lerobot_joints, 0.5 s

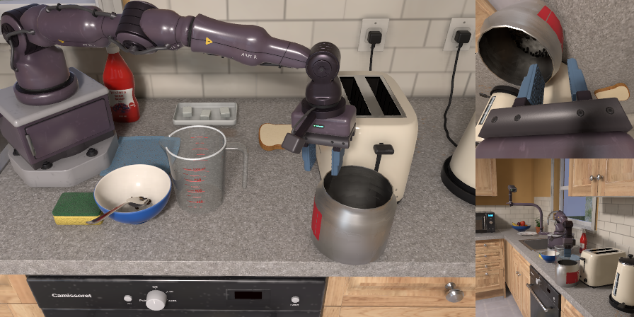R joints -13 77 42 29 -43 75 -79, 566 236 158, 10 4 -99, -93 -36 -11, 36. Camera 901 -284 603, -59 56 -59, 69 72 -1
{"j1.pos": -12.8, "j2.pos": 76.8, "j3.pos": 42.3, "j4.pos": 29.2, "j5.pos": -42.7, "j6.pos": 75.3, "j7.pos": -78.8, "grip.pos": 39}

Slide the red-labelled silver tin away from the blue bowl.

{"j1.pos": -2.3, "j2.pos": 61.0, "j3.pos": 47.4, "j4.pos": 55.5, "j5.pos": -43.3, "j6.pos": 72.0, "j7.pos": -70.1, "grip.pos": 39}
